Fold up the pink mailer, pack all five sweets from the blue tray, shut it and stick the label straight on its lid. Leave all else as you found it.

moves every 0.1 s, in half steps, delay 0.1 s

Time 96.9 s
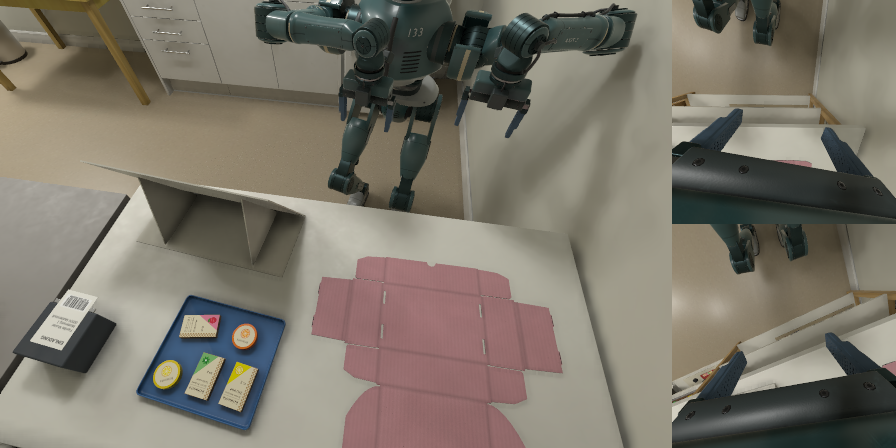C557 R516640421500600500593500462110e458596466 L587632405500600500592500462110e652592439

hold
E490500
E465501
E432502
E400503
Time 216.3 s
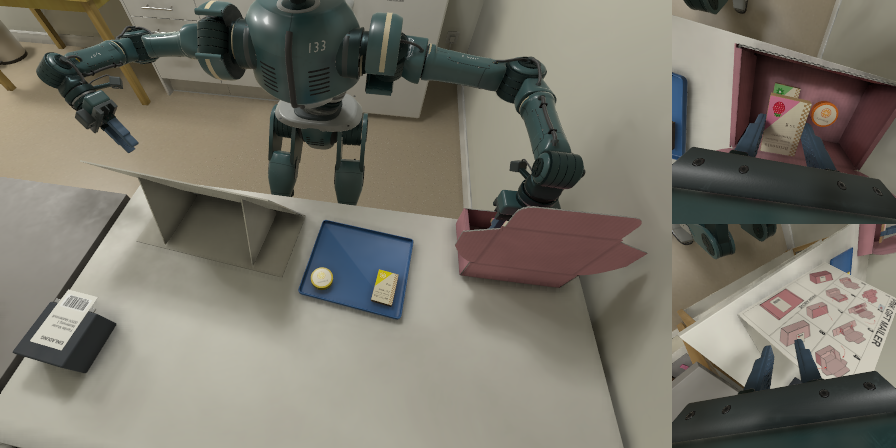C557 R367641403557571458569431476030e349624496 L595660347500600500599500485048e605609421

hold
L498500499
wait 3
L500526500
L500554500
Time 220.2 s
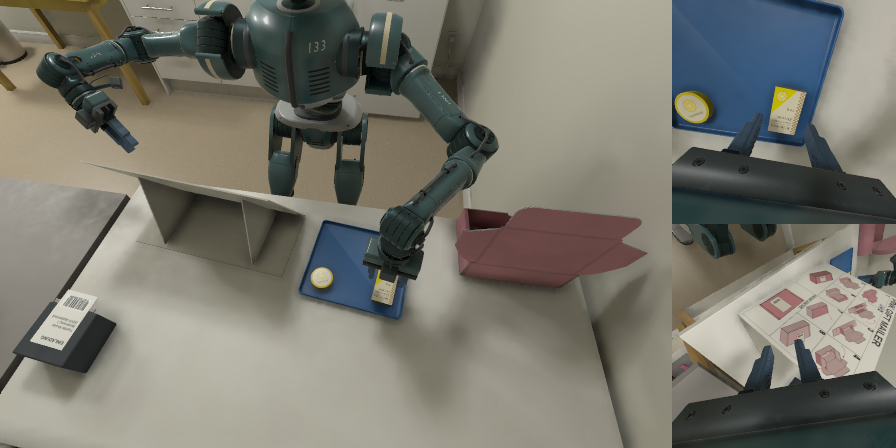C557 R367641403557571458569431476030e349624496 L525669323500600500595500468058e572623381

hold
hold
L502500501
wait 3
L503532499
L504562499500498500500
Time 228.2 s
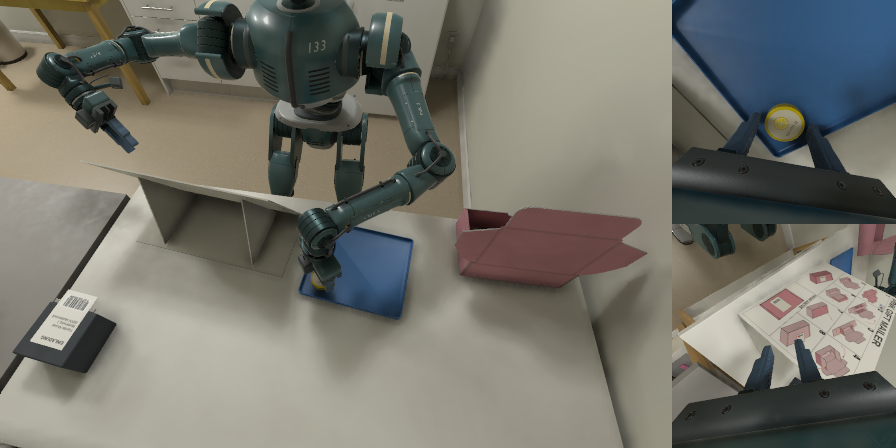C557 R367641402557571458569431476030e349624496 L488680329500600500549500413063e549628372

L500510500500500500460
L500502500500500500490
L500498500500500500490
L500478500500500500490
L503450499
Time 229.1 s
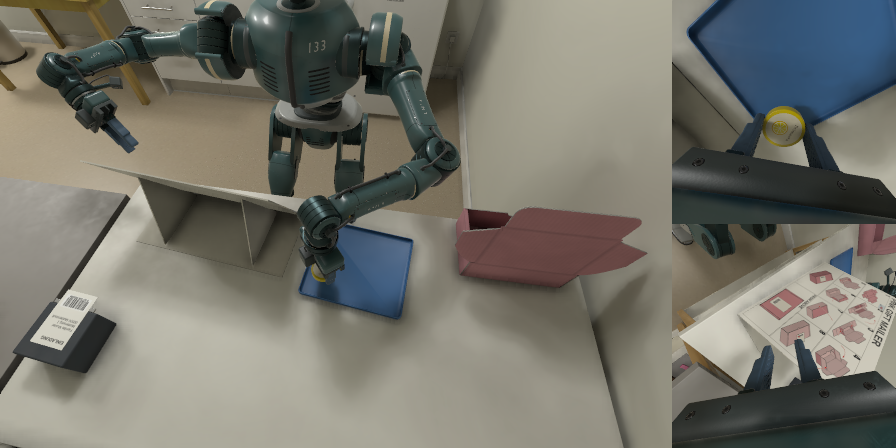C557 R367641403557571458568431476030e349624496 L490667329500600500549500413053e551623372

L611466482500464500500e573478522
L624486482500454500500
L620498494502452501500
L608500513502450501500
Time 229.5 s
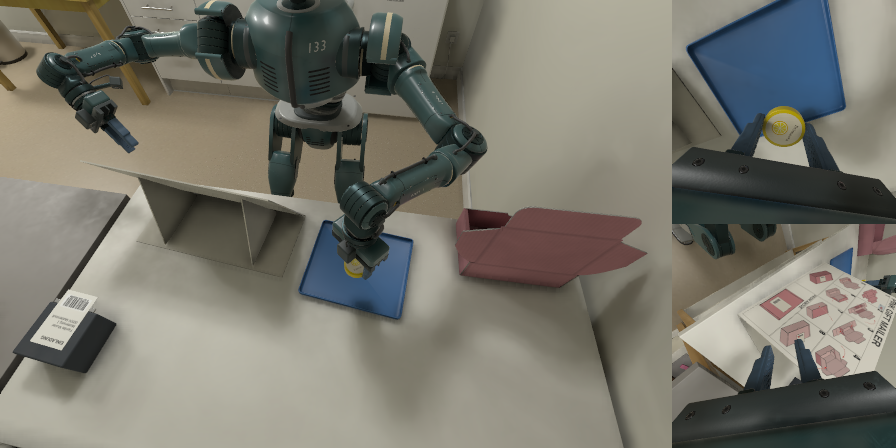C557 R367641403557571458568431476030e349624496 L511657326500600500568500427053e565619376

L580498552501450498500
L556500590501450498500
L538500614501450498500
L537500618502452501500
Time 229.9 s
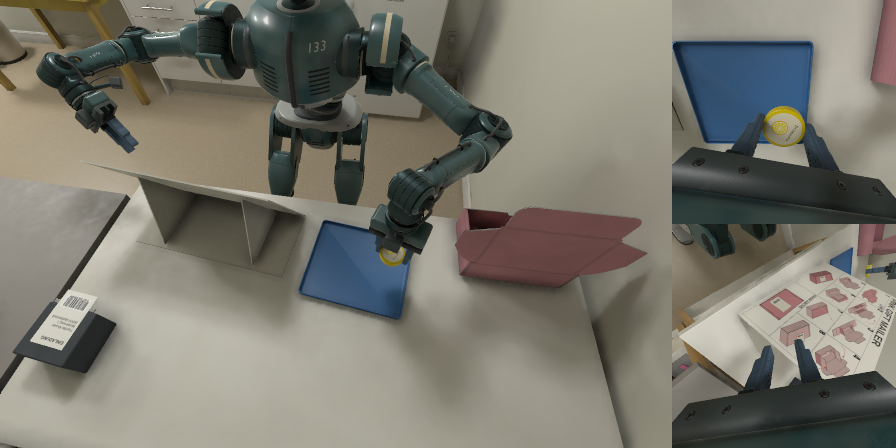C557 R367641402557571458568431476030e349624496 L529657336500600499590500456053e581620387

L552502596502460501500
L575502559502474501500
L601500519502486501500
L619500491
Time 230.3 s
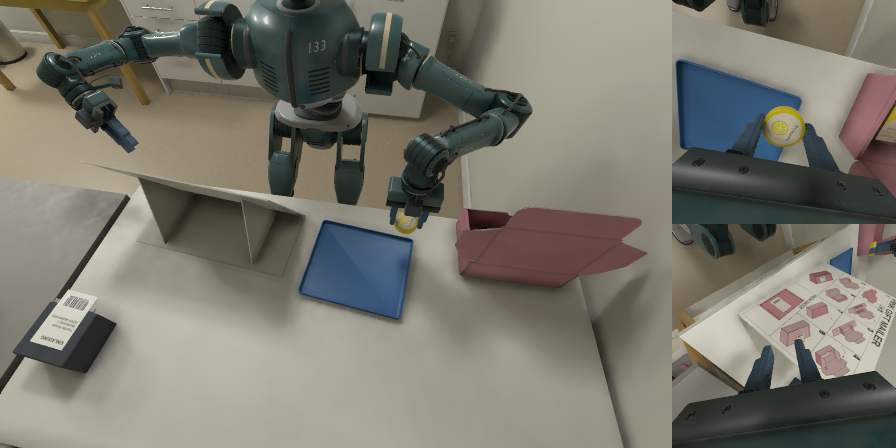C557 R367641403557571458568431476030e349624496 L540657355500600499598500483053e596617403

L629500480
L630502478
L630500478
L630500478
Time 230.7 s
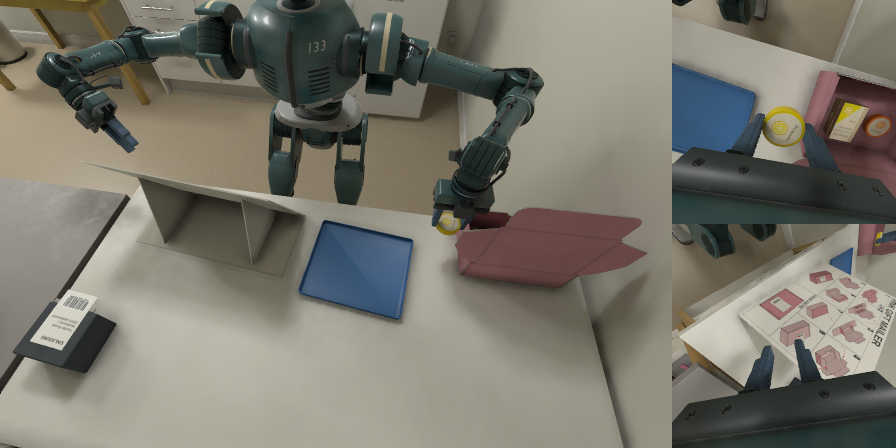C557 R367641403557571458568431476030e349624496 L566658352499600500599501485053e603611417

L630500478
L630502476
L630504476
L623506478
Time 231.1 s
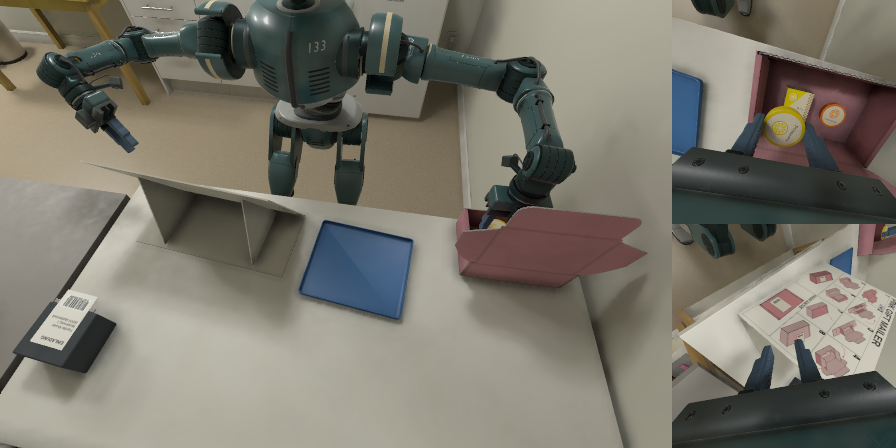C557 R367641403557571458568431476030e349624496 L593658347499600500599501485053e605609421

L601512483
L572516486
L539512492
L512504496
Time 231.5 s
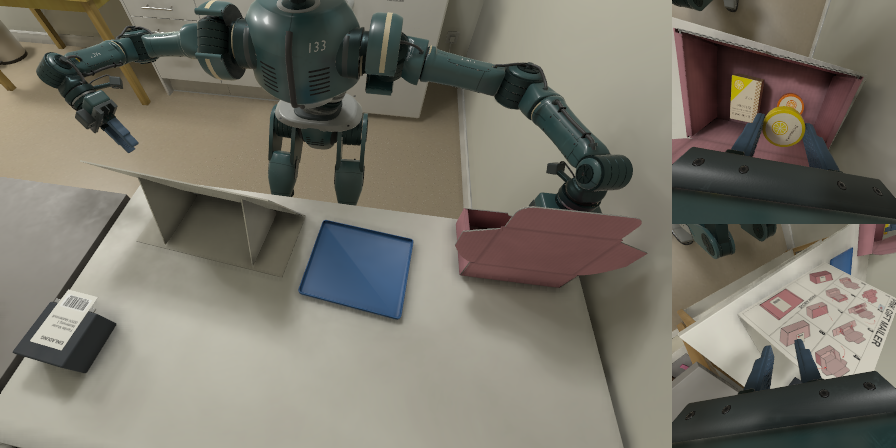C557 R367641403557571458569431476030e349624496 L615660344500600500599500485053e604611418

hold
hold
hold
hold
L500546500e503498505
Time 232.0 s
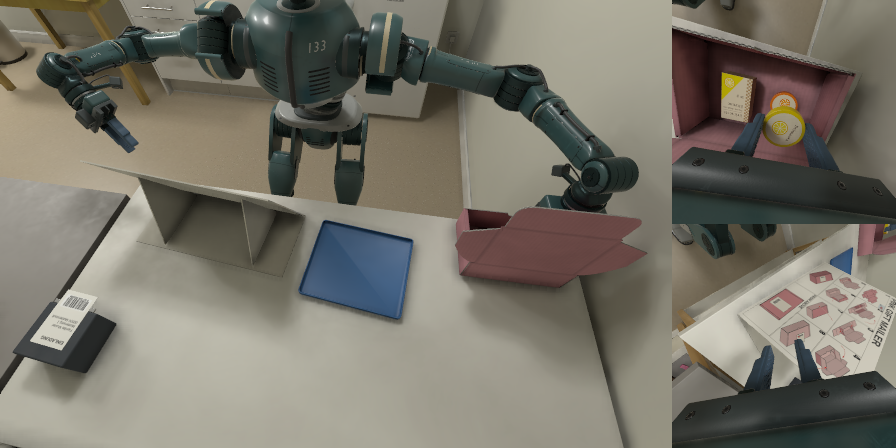C557 R367641403557571458569431476030e349624496 L617660344500600500599500485053e604611417

L501590503
L503594503
L501570503499500502513
L500534500
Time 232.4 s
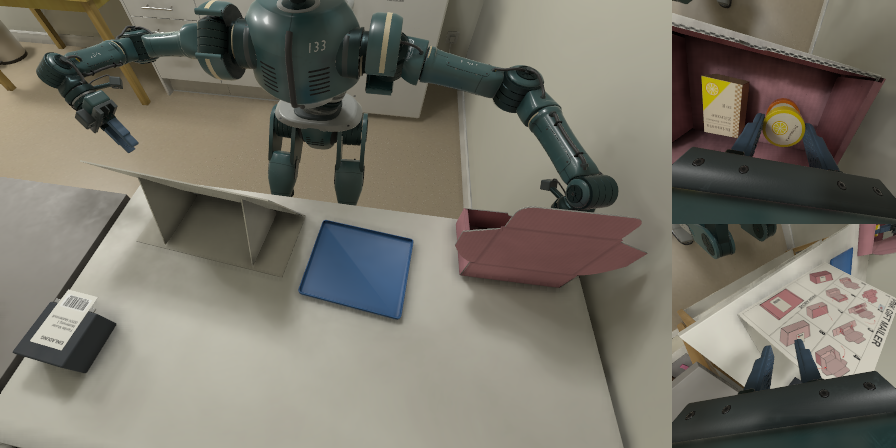C557 R367641402557571458569431476030e349624496 L617674344500600501599500485053e604612417

L500510500
hold
L500496500
L500472500496500499500
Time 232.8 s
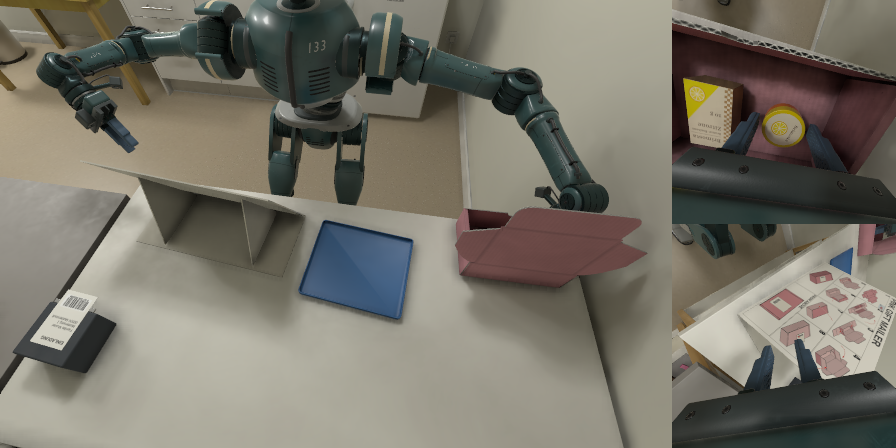C557 R367641403557571458569431476030e349624496 L617679344499600500599501485066e603613417

L497442501492502499500
L484414503489504503500
L465408505486506504500
L432432509484506503500
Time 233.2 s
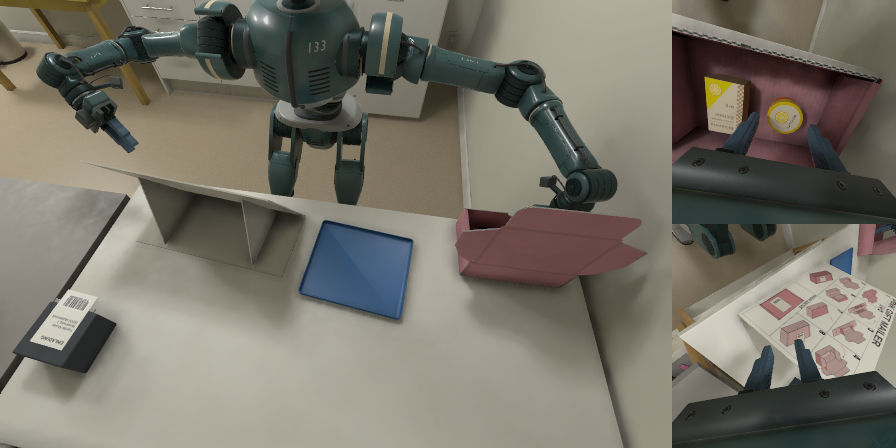C557 R367641403557571458569431476030e349624496 L616668344499600495599500483066e605610421

L399462513484504505460
L379488514484504505500
L373498514484506505500
L371506514486506504500
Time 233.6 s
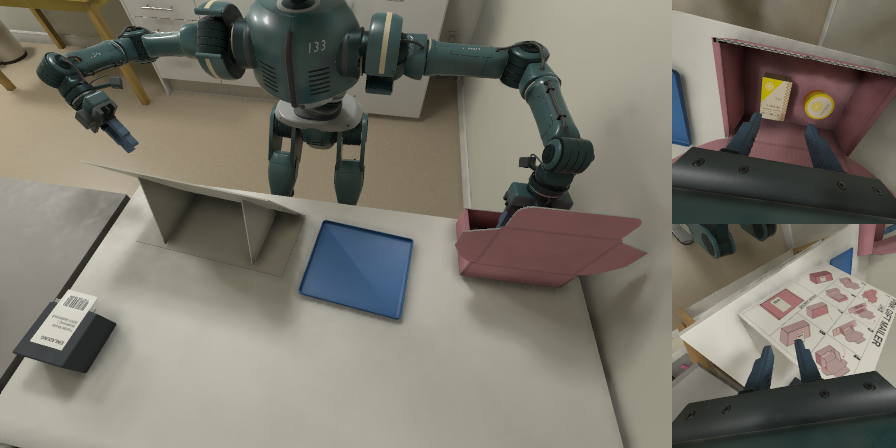C557 R367641403557571458569431476030e349624496 L597658346497599483598500480056e607604430

L371506514485506506500
L372506512484506505500
L373508514484506505500
L379520514486504504500
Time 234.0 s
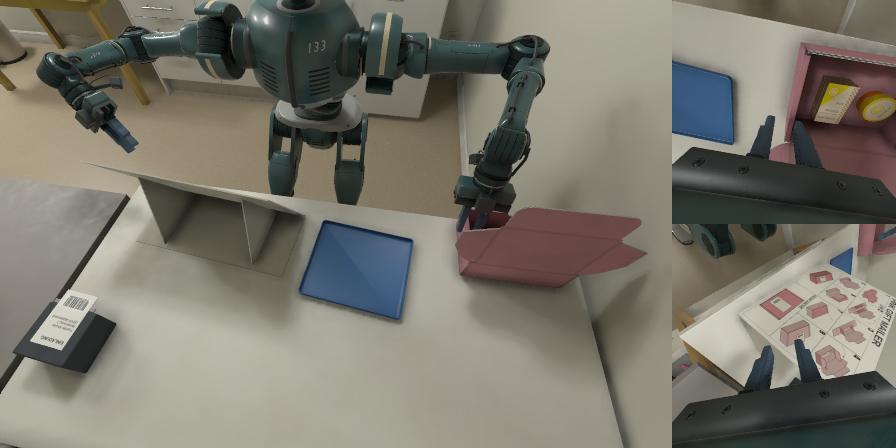C557 R367641403557571458569431476030e349624496 L567659350493595471597500475026e607604431

L395532511488504504500
L423548510
L453554508
L479536506
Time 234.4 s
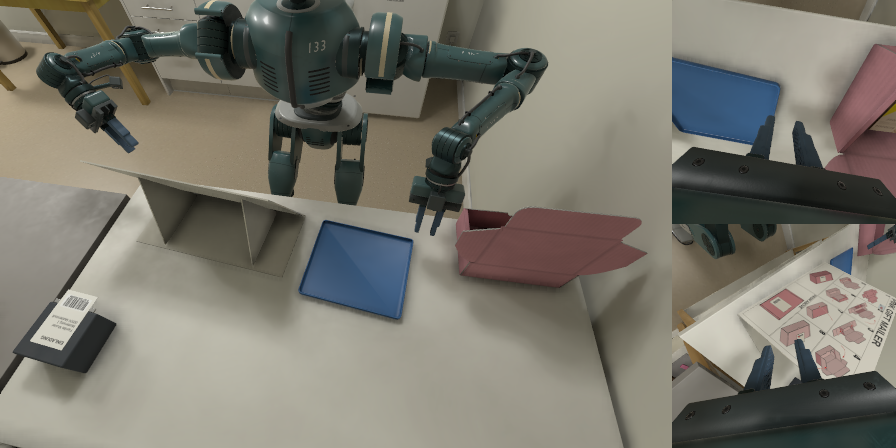C557 R367641403557571458569431476030e349624496 L549665352490593465596500473026e606608425

L493514502
L500500500498500499500
hold
hold
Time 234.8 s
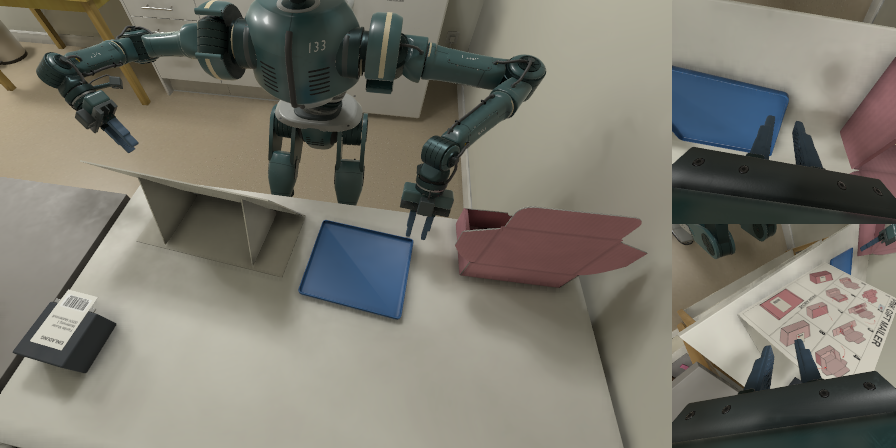C557 R367641403557571458569431476030e349624496 L546670353490593464596500473026e606609424

L500530487
L499558478
L496564480
L497544489
